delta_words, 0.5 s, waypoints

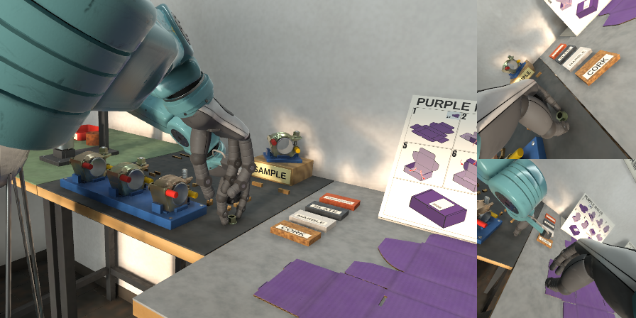R -18 188 548, 0 100 1, 82 -1 58, 16, tips 15 31 124, 21 62 125, 4 63 125. L 4 319 762, 0 100 0, -62 0 -79, 14, tips 15 -26 124, 15 -67 125, 6 -44 74. Base. Camera 335, 1 25 97, 100 -6 0

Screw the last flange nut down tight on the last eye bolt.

R tipaway 0 open 1t500501500i500500500m500500500 L right 0 tipaway 0 close 12t499492500i500509500m500500500 B500500500
